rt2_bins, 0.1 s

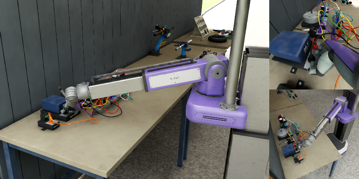R 855 111 47, 61 1 -79, -22 -96 -18, 13, tips 17 25 105, 17 70 106, 6 36 86, -9 31 78, -18 32 69. Base. Camera 11 1475 805, 28 -89 -37, -95 -30 1

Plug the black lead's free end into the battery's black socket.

0 121 132 140 128 128 128 222 128 128 128 128 128 128 128 128 128 128 128 128 128 128 128 128 128 128
